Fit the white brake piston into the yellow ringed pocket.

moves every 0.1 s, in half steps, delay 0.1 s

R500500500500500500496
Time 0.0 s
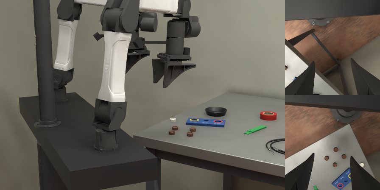C514 R513584624500600501461499592075 L478583684500600499461501592075

R505508520500510500500
R513520548502524500496
R523532582504540501500
R528542604504552499495
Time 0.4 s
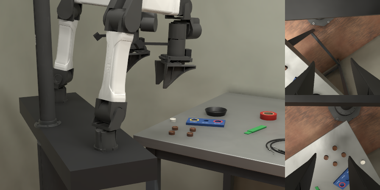C514 R514586629500600502470498595067 L478583684500600499461501592075

R533550617504560499500
R532556619504562499496
R532562619504564499500
R531570617502566500496
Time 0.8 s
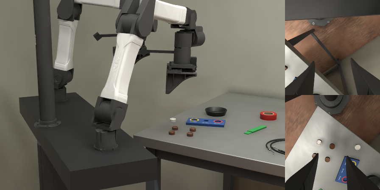C514 R520595650502600505508495600058 L478583684500600499461501592075

R527576606502562500500
R525580591502558500496
R517576564502544500500
R509570539500528500500
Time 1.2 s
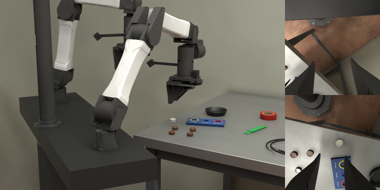C514 R525609669504600505546493589050 L478583684500600499461501592075

R505550520500514500500
R500528506498506500500
R498514501
hold
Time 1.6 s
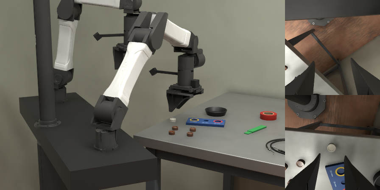C514 R526616673505600505554493584050 L478583684500600499461501592075

R499510498498500501496
R496514499
R489524501498500500495
R492534498
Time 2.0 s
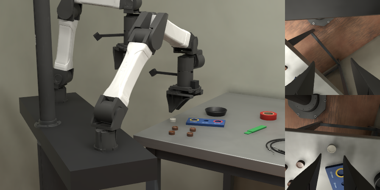C514 R526618673505600505554493584041 L478583684500600499461501592075

R492540498500500500496
R496538499500500500500
R498534500
R498526500
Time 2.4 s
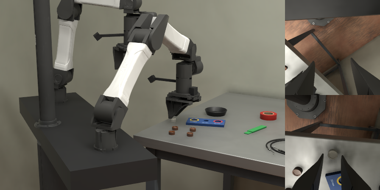C514 R525624673505600505554493584037 L478583684500600499461501592075

hold
hold
hold
hold
R496510499498500500489
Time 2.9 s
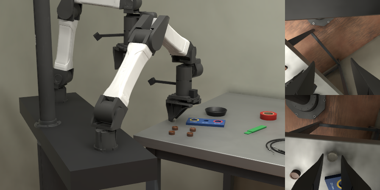C514 R525625673505600506554492584037 L478583684500600499461501592075

R498508500
R500504498
R500502498500502502492
hold
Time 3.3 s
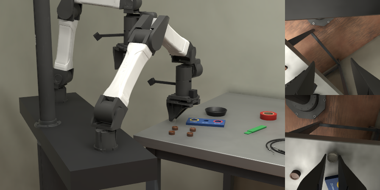C514 R525626673505600505554493584021 L478583684500600499461501592075

R500500502500500500500
R501482502497502495500
R510462500494504492496
R530450495491506487500
R549450492491506487500
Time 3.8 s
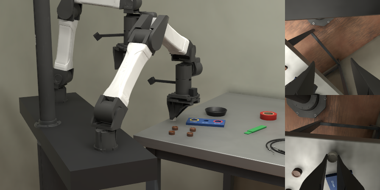C514 R526623673507600503555494583021 L478583684500600499461501592075

R562464493489504485500
R571482489489506487500
R571506487487506486500
R563522487488506489500
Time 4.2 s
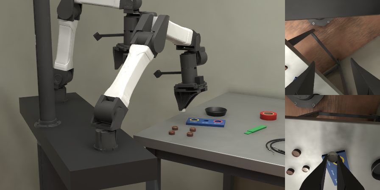C514 R536616671516599496557493582021 L478583684500600499461501592075

R544532490
R522534493
R509522496
R504512499
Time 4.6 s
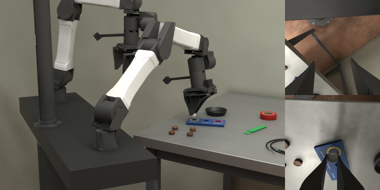C514 R545621670521597491559495581021 L478583684500600499461501592075

hold
hold
R505508495499500498500
R507510496
R508512494499500498500
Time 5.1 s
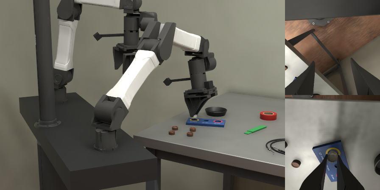C514 R545621670522597492559494581021 L478583684500600499461501592075

R502510499
R500512500
R498512501
R495512503500500500500
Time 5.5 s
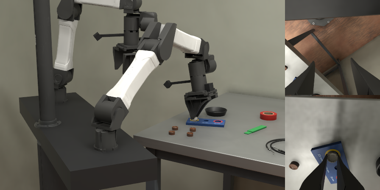C514 R545624670522597491558494581021 L478583684500600499461501592075

R493514502503500503500
R498512500509498513500
R501516496513496522500
R501514496515496524500
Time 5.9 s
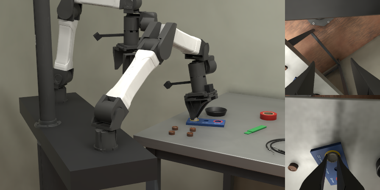C514 R546624670521598494559493581021 L478583684500600499461501592075

R503512497515498522500
R503512497509500515500
hold
R503508497500500502500
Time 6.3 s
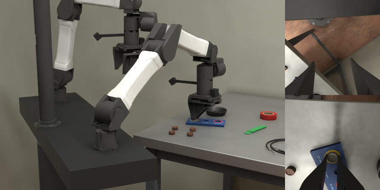C514 R546625670507600504558493581021 L478583684500600499461501592075

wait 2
R500506498
R500502500498500500510
R502500499
hold
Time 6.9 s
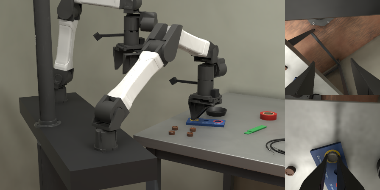C514 R546624670507600504558493581030 L478583684500600499461501592075

hold
R500500498500500502510
R499474496
R496446493500500500509
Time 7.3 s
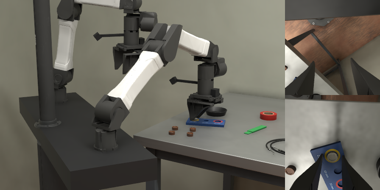C514 R546624669507600504558493581041 L478583684500600499461501592075

R488426481
R481418470500500500510
R478424466
R477442468
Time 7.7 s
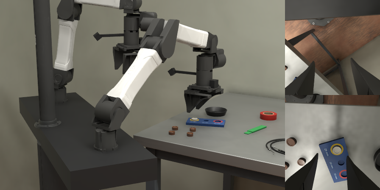C514 R544613666506600503558494581060 L478583684500600499461501592075

R485468476
hold
hold
hold
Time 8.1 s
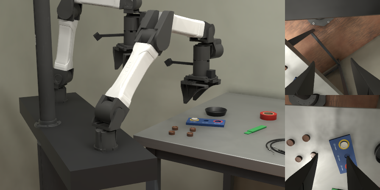C514 R541606662506600503558494581060 L478583684500600499461501592075

hold
hold
hold
hold
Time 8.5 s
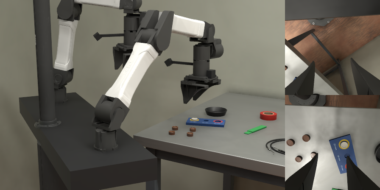C514 R541606662506600503558494581060 L478583684500600499461501592075

hold
hold
hold
hold
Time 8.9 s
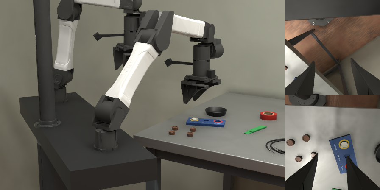C514 R541606662506600503558494581060 L478583684500600499461501592075

done
